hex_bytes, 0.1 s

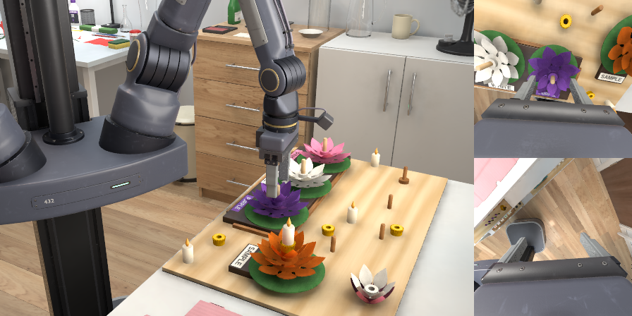R -522 303 523, 0 100 0, -87 0 -49, 110. L 84 492 949, 0 100 1, -37 0 -93, 69. Base. Camera 585, 0 42 91, 100 0 0

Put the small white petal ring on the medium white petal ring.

7FB8017FE80080080000089F88877C7EC8037E35EA800800800
